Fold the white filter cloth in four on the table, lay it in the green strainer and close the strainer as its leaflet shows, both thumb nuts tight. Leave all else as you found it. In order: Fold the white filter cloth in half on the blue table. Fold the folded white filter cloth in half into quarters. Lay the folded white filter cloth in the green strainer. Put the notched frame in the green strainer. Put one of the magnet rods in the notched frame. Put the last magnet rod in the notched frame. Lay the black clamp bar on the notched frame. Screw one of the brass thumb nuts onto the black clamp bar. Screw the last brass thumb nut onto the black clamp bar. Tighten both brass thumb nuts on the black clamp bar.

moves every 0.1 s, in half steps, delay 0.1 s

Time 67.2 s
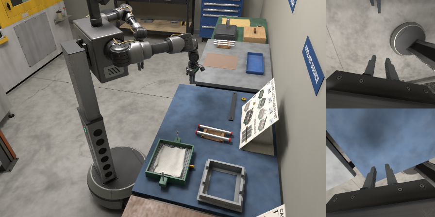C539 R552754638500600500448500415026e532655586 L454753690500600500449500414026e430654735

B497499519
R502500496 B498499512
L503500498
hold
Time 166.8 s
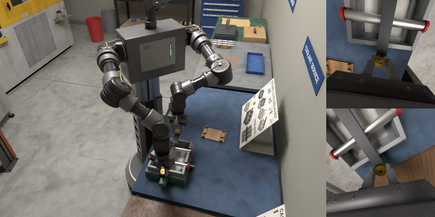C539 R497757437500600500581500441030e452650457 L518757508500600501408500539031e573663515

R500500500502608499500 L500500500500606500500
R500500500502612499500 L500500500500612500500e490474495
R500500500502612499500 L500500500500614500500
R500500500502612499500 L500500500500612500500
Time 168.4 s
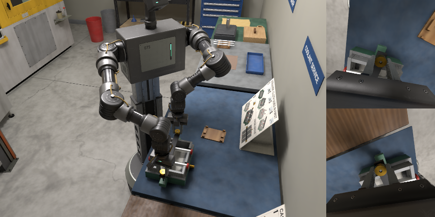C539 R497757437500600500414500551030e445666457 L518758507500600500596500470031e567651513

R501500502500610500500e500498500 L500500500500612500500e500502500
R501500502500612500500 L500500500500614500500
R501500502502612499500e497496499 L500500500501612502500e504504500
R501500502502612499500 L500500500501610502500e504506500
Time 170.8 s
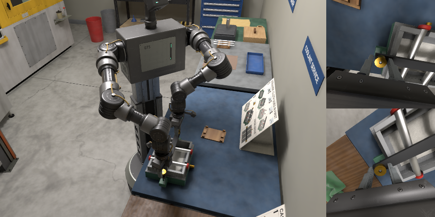C539 R497758437501600500544499590040e445665457 L519758507500600500477500403041e568653513

R498500501498390501500 L498500501500390500500
R500498500500390500500 L500500500500388500500
R502498499500388500500e512472500 L500500500500388500500
R500500500500388500500 L500500500499388498500
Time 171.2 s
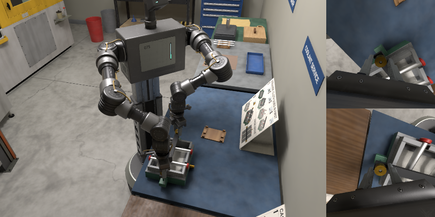C539 R497758437501600500468500595040e446660457 L518758507500600501553501415041e571659514

R498500501498390501500 L500500500499390498500
R501500502499390498500 L500500500499390498500e503502501
R500498500499390498500 L498500501500390500500e499492498
R498500501500388500500 L500500500500388500500
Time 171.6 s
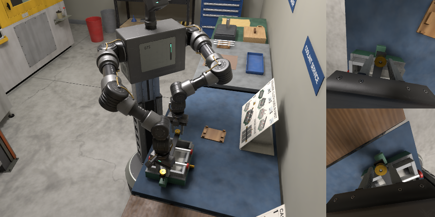C539 R497758437501600500410500544040e449655457 L519758507500600500597500477041e572662515

R500498500498388501500e503494501 L500500500500386500500e501502502
R500500500497388499500 L501500502499388498500e497496499
R500500500499388498500e496500500 L501500502499388498500
R498500501500388500500e496506498 L498500501500388500500e497498499
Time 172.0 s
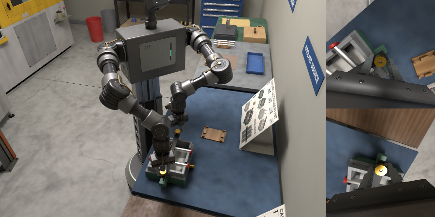C539 R497758437501600500406500467040e450652457 L519758507500600500585499553041e572662515

R500500500500388500500 L499500498500388500500e499494498
R500500500500388500500e502502499 L500500500500390500500
R502498499498388501500e497504499 L501498502500388500500e498500501
R500500500497390499500 L501500502499388498500e497500499
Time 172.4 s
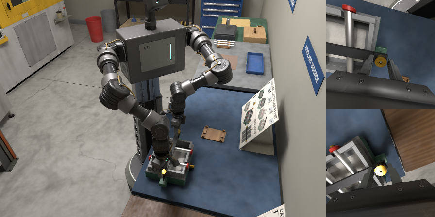C539 R497757437500600501457501409040e450652457 L518758508500600501521499598041e572662515

R499502503500390500500e503498501 L500500500499390498500
R498498501500388500500e497502499 L498500501500388500500e500500500
R500498500500388500500e497502499 L500500500500388500500e500494500
R502498499499388498500e498496501 L502498499500388500500
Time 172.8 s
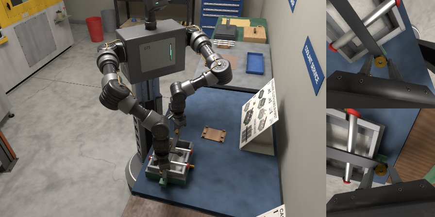C539 R497757437500600500534500406040e450653457 L519758508500600500446500584041e572663515

R500502500500394500500 L498500501500396500500e504510502
R500500500500432500500 L500500500500432500500
R500498500500472500500 L500500500500472500500
hold
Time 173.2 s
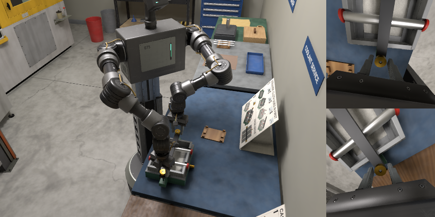C539 R497758437501600500581500441040e451651457 L518758507500600501408500539041e573663515

R500500500500500500460 L500498500500500500460
hold
hold
hold
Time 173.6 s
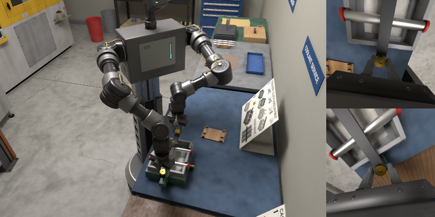C539 R497758437501600500581500442032e451651457 L518758507500600501408500538031e573664515

hold
hold
R500498500500508500500 L500500500500508500500
R500498500500544500500 L500500500500544500500e492482495
R500498500500584500500 L500500500500584500500
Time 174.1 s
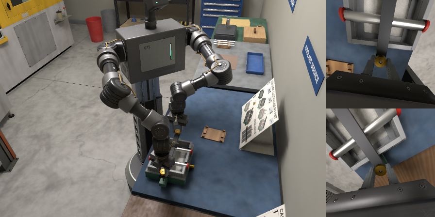C539 R497758437501600501580500440030e451651457 L518758507500600501408500540031e573664515

R500498500500608500500 L500500500500606500500
R500498500500612500500 L500500500500612500500
R500498500500612500500 L500500500500612500500e488476496
R500498500502610499500 L500500500500612500500
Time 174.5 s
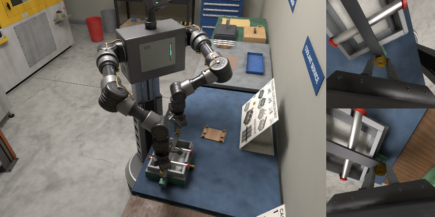C539 R497758437501600500525500403030e448656457 L518758507500600500453500588031e571659514

R500498500502612499500 L500500500500612500500
R500498500502612499500 L500500500500612500500e485474495
R501498502502612499500 L500500500501612502500
R501498502502610499500 L500500500501612502500
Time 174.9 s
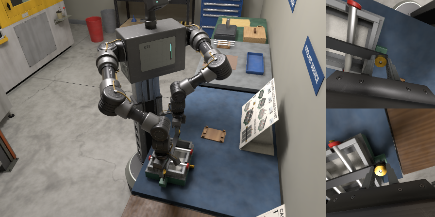C539 R497758437500600500449500414030e446661457 L518758507500600500530500596031e568654513

R501498502502612499500 L500500500500612500500e497496499
R501498502502612499500 L500500500500612500500
R501498502502612499500e498510501 L500500500500612500500e497500499
R501498502502612499500 L500500500500612500500e499502498
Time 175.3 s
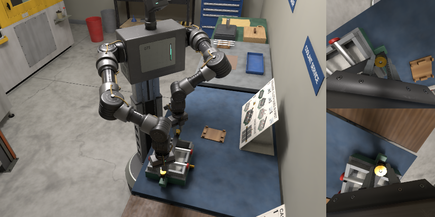C539 R497758437500600500403500475030e444666457 L518758507500600500589500546031e567652513

R501498502502610499500e500496500 L500500500500610500500
R501498502502610499500e497494499 L500500500500610500500e503504501
R501498502502612499500e497492499 L500500500500612500500
R501498502500612500500 L500500500500612500500e500504500
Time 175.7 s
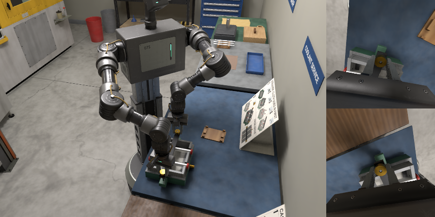C539 R497758437500600500414500551030e445666457 L518758507500600500595500469031e567651513

R501498502500612500500e500500500 L500500500500612500500e503502501
R501498502502610499500e503496498 L500500500500610500500
R501498502502612499500e502498499 L500500500500612500500e503504498
R501498502502614499500e502502499 L500500500500614500500
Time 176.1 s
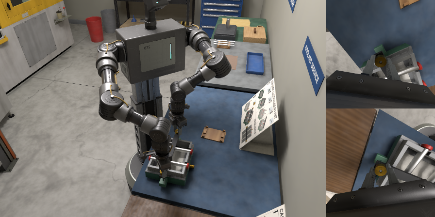C539 R497758437500600500475500597030e444666457 L518758507500600500546500411031e567651513

R500498500502616499500e499500498 L500500500501614502500e504502500
R498500501500616500500e499496498 L503500501500614500500e502500499
R498500501503614501500 L501500502500612500500
R501500502503614501500e501502502 L502500499500614500500e500500500
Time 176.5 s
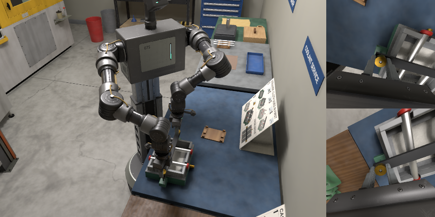C539 R497758437501600500551500586029e444666457 L518758508500600500470500405029e567652513

R501500502502614499500 L500500500502616499500
R501500502500608500500e498508501 L499500503500610500500
R499500503502570499500 L499500503500572500500e495492499
R501500502502530499500
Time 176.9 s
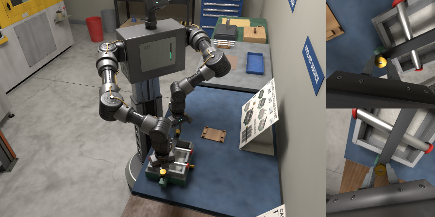C539 R497758437500600500597500526030e444668457 L518758507500600500412500453030e566650513

hold
L502500499500502500500
hold
hold
R500500500500502500511 L500500500500502500511
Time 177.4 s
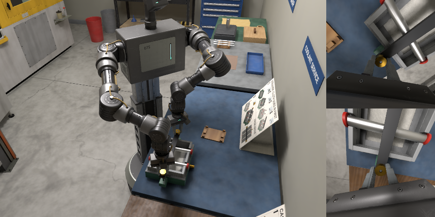C539 R497758437501600500599499514029e444668457 L518758508500600500407500464029e566650513

hold
hold
hold
R500498500500478500500 L500498500500478500500
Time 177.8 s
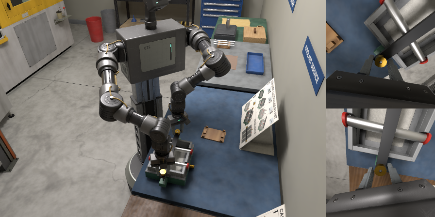C539 R497758437501600500599499513040e444668457 L518758507500600500406500465040e566650513

R500498500500436500500 L500498500500436500500
R500500500500404500500 L500500500500402500500
R500500500500392500500 L501500502500390500500
R501500502500390500500e506476499 L501500502500390500500
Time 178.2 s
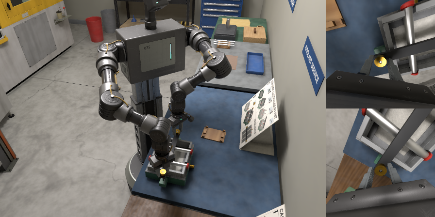C539 R497758437501600501582499557040e444666457 L518758507500600500434500425040e568653513

R503498501499390498500 L500500500500390500500
R501500502497388499500 L500500500500388500500
R500498500497388499500e512470497 L500500500499390498500
R500500500498388501500 L500500500499390498500
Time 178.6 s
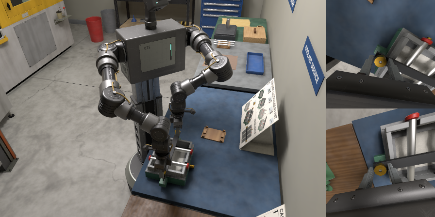C539 R497758437501600500518500598040e446662457 L518758507500600500506500400040e571658514

R500498500500390500500 L500500500500390500500
R498500501500390500500 L501500502500388500500
R500500500500390500500 L500500500499390498500e500502500
R500500500498390501500 L498500501499390498500e493492497
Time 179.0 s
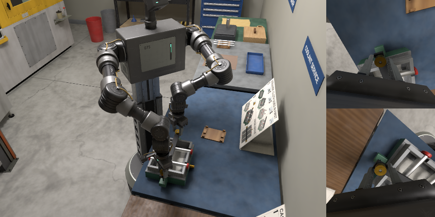C539 R497758437501600500443500582040e448656457 L519758508500600501574500433040e573663515

R500498500500390500500 L500500500499390498500
R498498501499412498500e502488499 L498500501500412500500
R500500500499454498500 L500500500500454500500
hold
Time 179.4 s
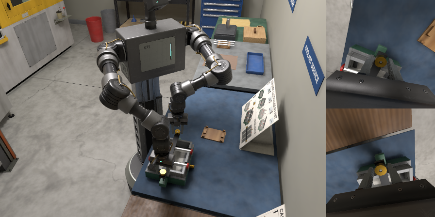C539 R497758437501600500404501528040e450652457 L518758507500600501600500494040e572664515

hold
R501498502500502500460 L498500501500500500460
R501498502
hold
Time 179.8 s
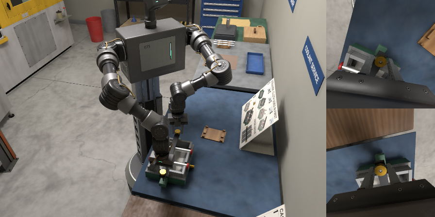C539 R497758437501600500404501527032e450652457 L518758507501600501600499496040e572664515

hold
hold
hold
R501498502500522500500 L501500502500524500500
R501498502500564500500 L501500502500566500500
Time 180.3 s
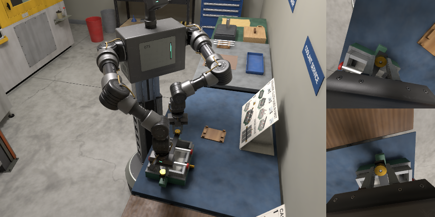C539 R497758437501600500404501527031e450652457 L518758507501600500600499496031e572664515

R500500500500598500500 L500500500500598500500
R499500498502612499500 L500498500500610500500
R499500498502612499500 L500498500500610500500
R499500498500616500500 L500498500500614500500
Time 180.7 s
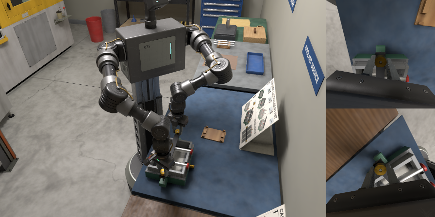C539 R497758437500600500433500574031e448657457 L518758507500600500582500443031e572661515

R500500500500614500500e490522499 L500498500500614500500e488470496
R500500500502612499500 L500498500500612500500
R498500501502612499500 L501498502500610500500
R498500501500614500500 L500498500500614500500
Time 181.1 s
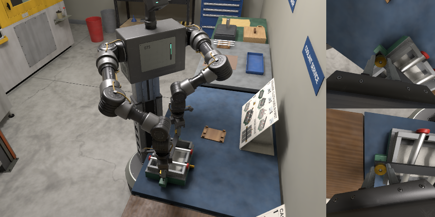C539 R497758437501600500505500600031e446662457 L519758507500600500518500402031e569656514

R498500501501614502500 L498500501500614500500
R498500501501612502500e498518504 L500500500500612500500e493492497
R500500500502612499500e500508500 L500500500500612500500
R502500499502612499500e500506500 L500500500502612499500
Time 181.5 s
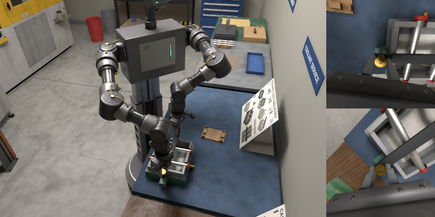C539 R497758437500600500574500567031e444667457 L518758507500600500443500418031e567652513

R502500499500590500500 L500500500502590499500
R501500502500548500500 L500498500500548500500
hold
L500498500500502500500
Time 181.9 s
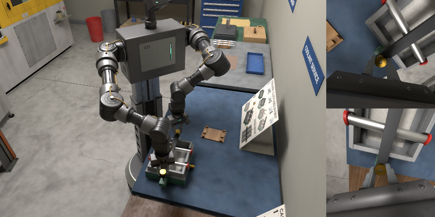C539 R497758437500600500599500515029e444668457 L518758507500600500407500463029e565649513

hold
R501500502502502499511 L500498500500502500511
hold
hold
hold
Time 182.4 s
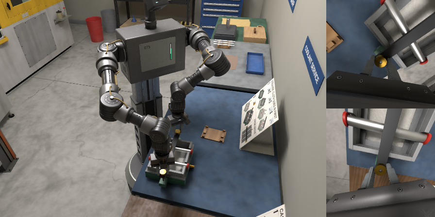C539 R497758437500600500599500514040e444668457 L518758507500600500407500464040e565649513

R500500500500494500500 L501500502500494500500
R500500500500458500500 L501500502500458500500
R500500500500420500500e503480498 L500500500500420500500
R500500500497398499500 L500500500500398500500
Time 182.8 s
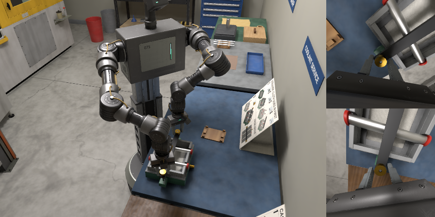C539 R497758437501600501597499524040e444668457 L518758507500600500411500455040e566650513

R500500500497394499500 L500500500500394500500
R500498500500394500500 L501500502500394500500
R501498502500392500500e511472498 L500500500500392500500
R500498500500392500500 L498500501500392500500
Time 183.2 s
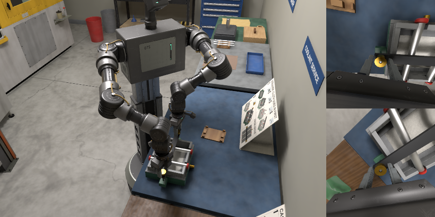C539 R497758437501600500556499583040e445663457 L519758507500600501464501407040e569655514

R500500500498392501500 L498500501499392498500
R500500500498394501500 L501500502499394498500
R499500503500396500500e510476501 L500500500499394498500
R500498500500396500500 L500500500500394500500
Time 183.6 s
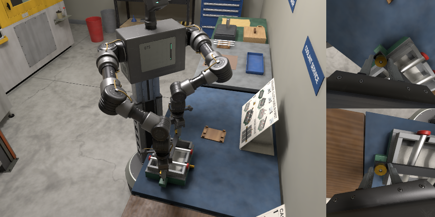C539 R497758437500600500484500599040e447658457 L518758508500600500538500408040e571660514

R500500500500394500500 L500500500500394500500e504510502
R500500500499392498500 L500500500499394498500e499494498
R498500501499394498500 L500500500499394498500
R498498501500394500500e503494501 L498500501500394500500e500498500
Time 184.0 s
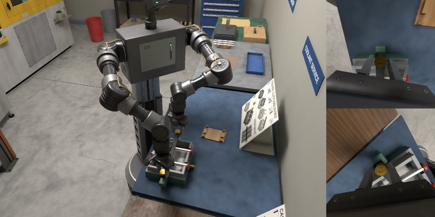C539 R497758437500600500421500561040e450653457 L519758507500600501591500458040e572662515

R500498500500400500500 L500500500500400500500e500494500
R502500499500434500500e503500501 L500500500499436498500
L500500500500474500500
hold
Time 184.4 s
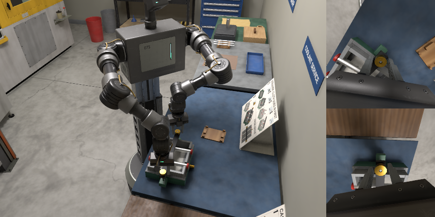C539 R497758437500600501400500501040e451652457 L518758507500600501598499522040e572662515

R500498500499500498460 L500498500500500500460
hold
hold
hold
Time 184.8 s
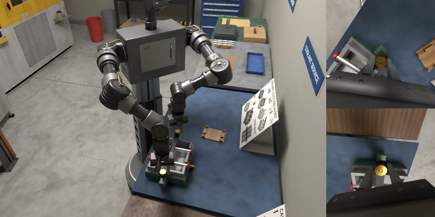C539 R497758437501600500400501499032e450652457 L518758507500600501597500524030e572662515

R501500502500508500500 L500500500500508500500
R501500502500542500500 L500500500500542500500
R500500500500582500500 L500500500500582500500
R502500499500606500500 L499500503500606500500e490470495
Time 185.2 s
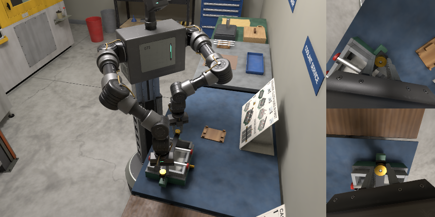C539 R497758437501600500400501508031e450653457 L519758507500600501599500515031e572662515

R502500499502610499500 L501500502500610500500
R502500499501608497500 L500500500500610500500
R500500500500608500500 L500500500500608500500
R500500500500610500500e491522501 L500500500500608500500
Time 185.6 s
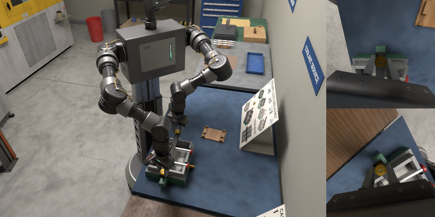C539 R497758437500600500432500573031e447658457 L518758507500600500583500444031e570656514

R501500502502610499500 L501498502500610500500
R500500500501608497500 L501498502500610500500
R500500500500608500500 L500498500500608500500e497494499
R498500501500610500500 L498498501500610500500
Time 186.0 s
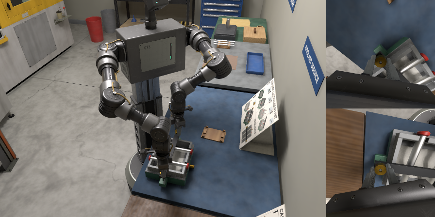C539 R497758437501600501500499600031e445663457 L519758507500600500522500403030e568652513

R500500500500610500500e498520501 L498500501500610500500e495494499
R498500501502608499500e502506499 L501500502502610499500e501502497
R501500502502608499500 L498500501502610499500
R501500502502610499500e498510501 L498500501500610500500
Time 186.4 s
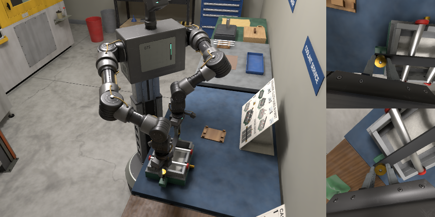C539 R497758437501600500569500572031e444667457 L519758507500600500449500414030e567652513

R501500502502602499500 L500500500500602500500
R501500502502566499500 L500498500502566499500
R501500502502528499500 L500498500503528501500
hold
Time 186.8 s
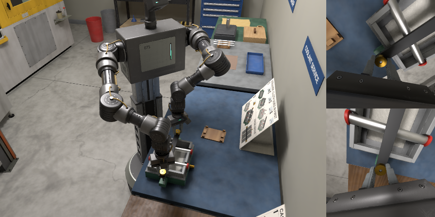C539 R497758437500600500599500516029e444669458 L518758508500600500407500462030e565649513

L500498500500500500500
hold
hold
R501500502500502500511 L500498500500500500511
hold
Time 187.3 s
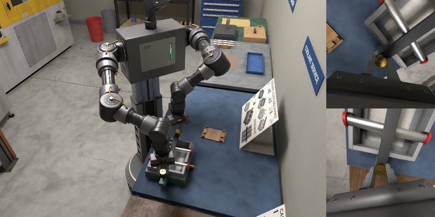C539 R497758437500600500599500514029e444669458 L518758508500600500406500465029e565649513

hold
hold
hold
hold
R500500500500476500500 L500500500500476500500
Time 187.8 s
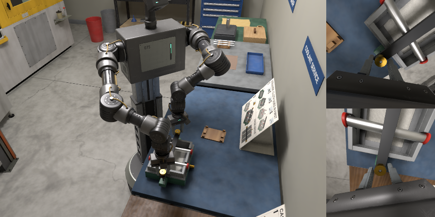C539 R497758437500600500599500513040e444669458 L518758508500600500406500465040e565649513

R500500500500434500500 L500500500500434500500
R500500500500400500500 L500500500500400500500
R500500500500388500500e505474497 L501500502500388500500
R500498500499386498500 L501500502499386498500
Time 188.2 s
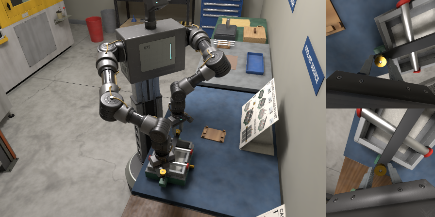C539 R497758437500600500586500550040e444667457 L518758507500600500427500431040e567651513

R501498502499386498500 L500500500499386498500
R498500501500388500500 L500500500500388500500
R500500500498386501500e513472499 L500500500500388500500
R502500499498386501500 L500500500499386498500
